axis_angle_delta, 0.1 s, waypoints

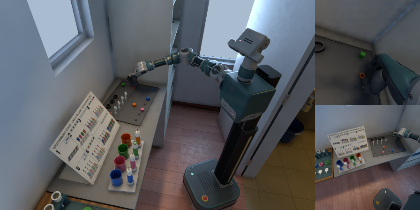R 480 -655 42, 0 1 -100, 44 -90 -1, 18, tips 17 24 107, 17 70 108, 6 44 74, -10 40 66, -21 39 59. Base. Camera 749 643 1002, -26 -70 -66, -94 33 2

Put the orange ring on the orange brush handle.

position: -0.1 -0.2 -0.8; rotation: -0.62 -0.41 -0.67 0.5; gripper: 1.8; thumb: 0.0 -0.1 0.0; index: 0.0 0.0 0.0; middle: 0.0 0.0 -0.1; ring: 0.0 0.1 -0.1; little: 0.0 0.0 -0.1
base: 0.1 -0.1 0.0
